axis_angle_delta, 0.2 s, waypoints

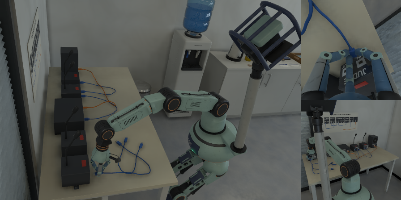R 659 166 798, 7 6 -100, 94 34 9, 11, tips 0 -13 144, 15 11 146, -9 0 142. Base. Camera 833 1036 1821, -34 -77 -54, -94 31 14

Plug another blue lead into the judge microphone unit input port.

position: -1.0 -0.2 -0.2; rotation: -0.98 -0.18 0.00 0.7; gripper: 0.0; thumb: 0.1 0.6 -0.3; index: -1.5 -1.3 -1.0; middle: 0.4 0.8 0.1
base: 0.0 0.0 0.0
